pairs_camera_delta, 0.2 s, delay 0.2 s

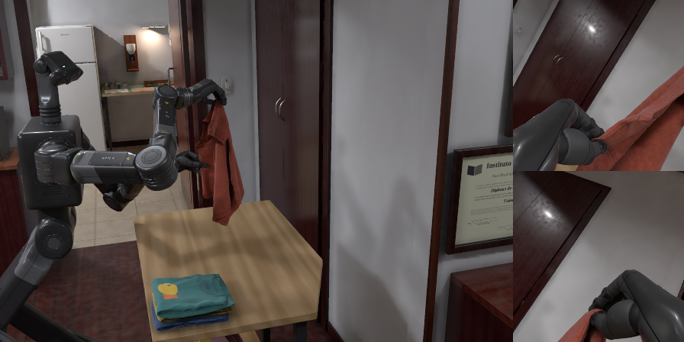R -128 -236 1821, 59 41 70, 50 -86 9, 0, tips 15 41 124, 21 52 126, 4 48 126, -12 46 122, -28 48 109. L -185 -25 1939, 97 23 -7, -18 53 -83, 0, tips 13 -42 125, 21 -51 126, 3 -50 125, -13 -47 122, -28 -49 109. Base. Camera 834, -3 -95 -30

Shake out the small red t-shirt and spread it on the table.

R: position x=+13 y=+0 z=-21 rotation rx=-0.4 ry=+1.0 rz=+0.4 thumb thumb_x=+5 thumb_y=+39 thumb_z=-23 index index_x=-2 index_y=-24 index_z=-12 middle middle_x=+0 middle_y=-13 middle_z=-7 ring ring_x=+0 ring_y=+0 ring_z=+0 little little_x=+0 little_y=+0 little_z=+0 | L: position x=+4 y=-33 z=+21 rotation rx=+10.9 ry=+3.9 rz=+3.8 thumb thumb_x=+8 thumb_y=-41 thumb_z=-24 index index_x=-3 index_y=+25 index_z=-12 middle middle_x=+2 middle_y=+12 middle_z=-7 ring ring_x=+0 ring_y=+0 ring_z=+0 little little_x=+0 little_y=-1 little_z=+0 | base forward=+0 left=+0 turn_left=+0.0
